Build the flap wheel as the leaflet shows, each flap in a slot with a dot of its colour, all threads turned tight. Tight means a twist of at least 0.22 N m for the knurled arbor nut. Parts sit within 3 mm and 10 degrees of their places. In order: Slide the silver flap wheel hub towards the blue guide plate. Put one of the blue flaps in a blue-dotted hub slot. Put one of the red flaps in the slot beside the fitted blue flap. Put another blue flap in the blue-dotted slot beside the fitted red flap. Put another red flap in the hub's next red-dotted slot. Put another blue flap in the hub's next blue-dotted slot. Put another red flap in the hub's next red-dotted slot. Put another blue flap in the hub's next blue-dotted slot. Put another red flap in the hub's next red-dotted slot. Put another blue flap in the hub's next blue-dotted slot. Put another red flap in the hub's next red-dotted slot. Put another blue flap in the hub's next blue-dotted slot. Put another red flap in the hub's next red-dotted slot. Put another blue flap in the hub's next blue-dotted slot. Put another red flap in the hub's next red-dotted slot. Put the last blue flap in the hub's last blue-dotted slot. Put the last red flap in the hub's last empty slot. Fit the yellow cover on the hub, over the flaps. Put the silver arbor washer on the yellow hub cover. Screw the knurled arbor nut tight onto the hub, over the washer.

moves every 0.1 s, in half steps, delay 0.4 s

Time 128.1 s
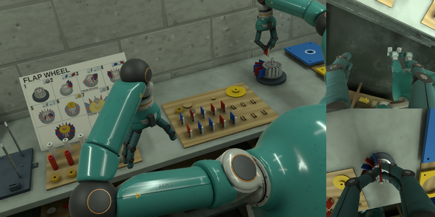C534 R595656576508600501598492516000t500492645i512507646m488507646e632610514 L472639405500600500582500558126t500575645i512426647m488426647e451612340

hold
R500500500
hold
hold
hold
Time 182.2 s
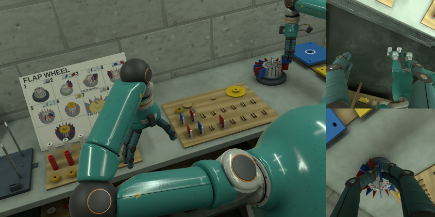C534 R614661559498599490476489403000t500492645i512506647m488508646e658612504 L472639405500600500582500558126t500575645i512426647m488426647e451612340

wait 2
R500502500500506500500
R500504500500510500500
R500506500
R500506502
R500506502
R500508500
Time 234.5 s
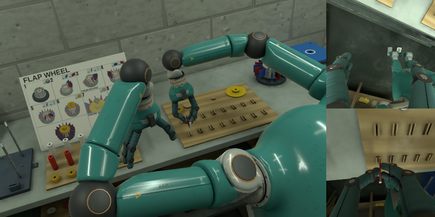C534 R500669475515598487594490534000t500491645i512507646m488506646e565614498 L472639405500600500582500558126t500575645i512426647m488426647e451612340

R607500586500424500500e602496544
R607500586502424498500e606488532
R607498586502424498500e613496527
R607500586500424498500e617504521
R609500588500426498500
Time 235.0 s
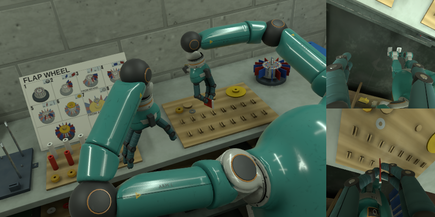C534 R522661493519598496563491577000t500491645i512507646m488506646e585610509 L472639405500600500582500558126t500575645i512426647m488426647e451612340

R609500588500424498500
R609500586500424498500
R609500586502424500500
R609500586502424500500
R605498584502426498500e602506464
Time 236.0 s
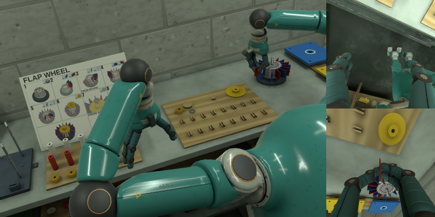C534 R580661541506598518435490575000t500491645i512507646m488506646e648614510 L472639405500600500582500558126t500575645i512426647m488426647e451612340

R500506500
hold
hold
hold
hold
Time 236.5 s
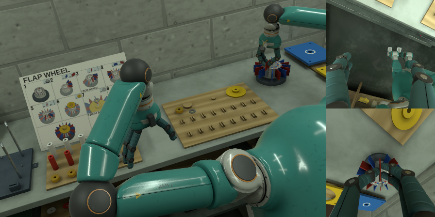C534 R590662549502598519418491557000t500491645i512507646m488506646e656616507 L472639405500600500582500558126t500575645i512426647m488426647e451612340

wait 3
R498500502498496496500
R498502504496492492500
R498504504496494492500
R500504502
R500506500
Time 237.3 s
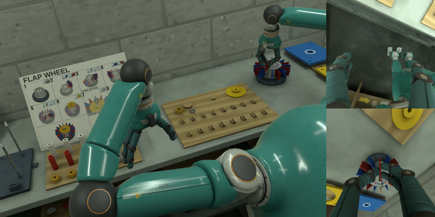C534 R590662549503598519418491557000t500491645i512507646m488506646e656616507 L472639405500600500582500558126t500575645i512426647m488426647e451612340

R502508500
R500510500
R500512500
hold
hold
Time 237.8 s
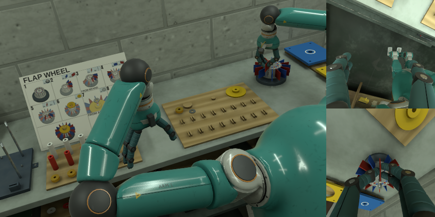C534 R590663550506598517416496554000t500491645i512507646m488506646e653616508 L472639405500600500582500558126t500575645i512426647m488426647e451612340

hold
R500510500
R500518500
R500518500
R498516500
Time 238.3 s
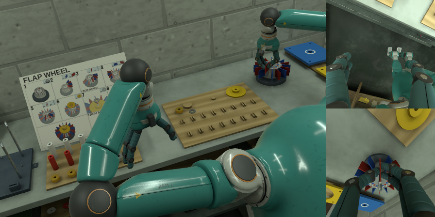C534 R590665550506598517416496554000t500491645i512507646m488506646e654617508 L472639405500600500582500558126t500575645i512426647m488426647e451612340

R500514500
R500510498t500507497i500495498m500495498
Rt500502499i500498499m500498499
Rt500499500i500501500m500501500
Rt500498500i500502500m500502500
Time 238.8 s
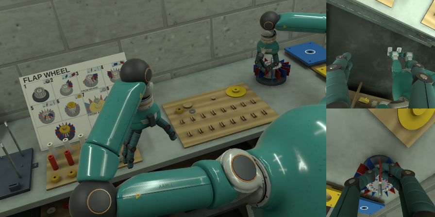C534 R590669550506598517416496554000t500491645i512507646m488506646e654617508 L472639405500600500582500558126t500575645i512426647m488426647e451612340

Rt500498500i500503500m500502500
Rt500498500
Rt500499500m500502500
Ri500501500m500503500
Ri500501500
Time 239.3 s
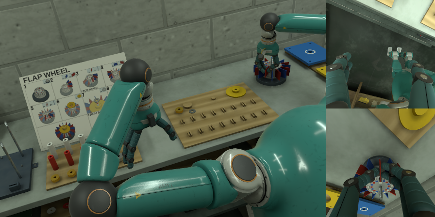C534 R590670550506598517416496554002t500489645i512509646m488508646e654618508 L472639405500600500582500558126t500575645i512426647m488426647e451612340

Rt500499500m500502500
hold
Ri500501500
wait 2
R500498500
R498492500t500495500i500505500m500505500
R494482500t500487500i500513500m500514500
R486476497498498502500t500483500i500517500m500518500
R465478490494500502500
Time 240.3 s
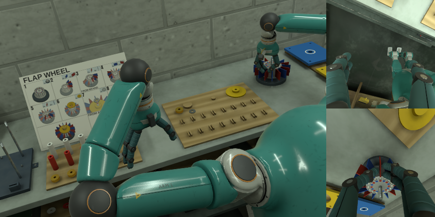C534 R590670550506598517416496554008t500487645i512512646m488512646e654618508 L472639405500600500582500558126t500575645i512426647m488426647e451612340

R439486482490500503500t500493500
R411502475488500505500
R393518472486500505500m500501500
R395534472486500505500e418508527
R407542475488500505500
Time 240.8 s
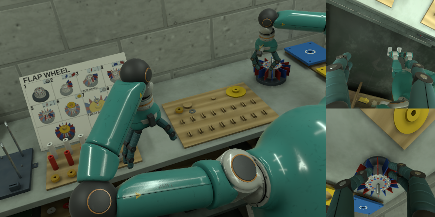C534 R586665549505599515416496554039t500471645i512527646m488527646e651617510 L472639405500600500582500558126t500575645i512426647m488426647e451612340

R435544482490500503500
R463544490
R484532497498500502500
R496518500
R502506500
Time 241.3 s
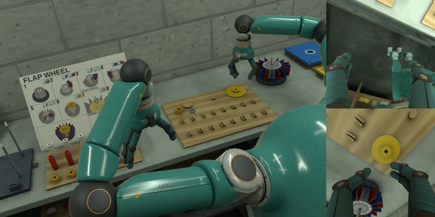C534 R560671541501600503416499554044t500469645i512530646m488530646e631619517 L472639405500600500582500558126t500575645i512426647m488426647e451612340

hold
hold
hold
hold
hold
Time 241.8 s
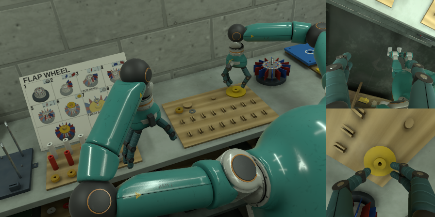C534 R555678540500600500416500554044t500469645i512530646m488530646e627622518 L472639405500600500582500558126t500575645i512426647m488426647e451612340

hold
R497502490
R495504480
R497510484
R500514496
R500518500
R500518500
R500514500
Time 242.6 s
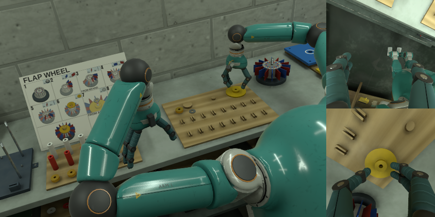C534 R555678538500600500416500554044t500469645i512530646m488530646e627622518 L472639405500600500582500558126t500575645i512426647m488426647e451612340

R500508500t500504500i500496500m500496500
R500504500i500495500
Rt500505500m500496500
Rt500505500i500495500m500496500
Ri500496500m500496500
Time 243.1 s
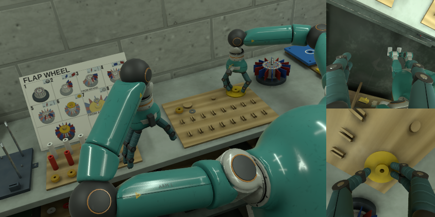C534 R555683537500600500416500554044t500469645i512530646m488530646e627624519 L472639405500600500582500558126t500575645i512426647m488426647e451612340

Rt500504500i500496500m500496500
Rt500504500i500496500m500496500
Rt500504500i500495500m500496500
Rt500504500i500501500m500501500
Rt500504500i500501500
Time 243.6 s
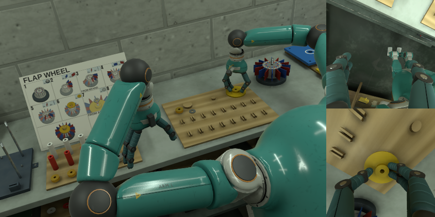C534 R555683537500600500416500554031t500475645i512523646m488524646e627624519 L472639405500600500582500558126t500575645i512426647m488426647e451612340

Rt500503499i500497499m500497499
Rt500508497i500490498m500491498
Rt500513494i500485495m500486496
Rt500514494
Rt500515495i500487496
R500494500
R500482500500502500500
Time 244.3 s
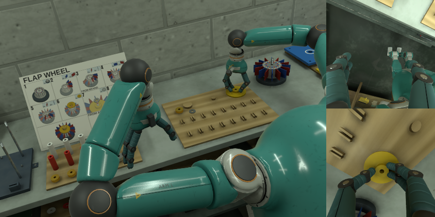C534 R555683537500600500416500554023t500480645i512520646m488521646e627624519 L472639405500600500582500558126t500575645i512426647m488426647e451612340

R500458500500506500500
R504440502500514500500
R510430505500536502500e504468492
R516430509500560500500e507466490
R519430511500578500500e507468490
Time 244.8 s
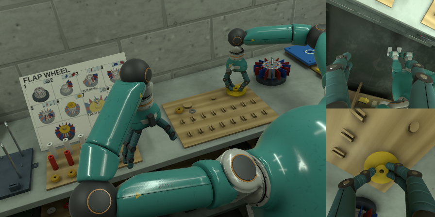C534 R555680537500600500416500555022t500481645i512519646m488520646e627624519 L472639405500600500582500558126t500575645i512426647m488426647e451612340

R521434511500588500500
R523448513498592500500
R525468513498594500500
R525484513500594500500
R525494513500594500500e518492493
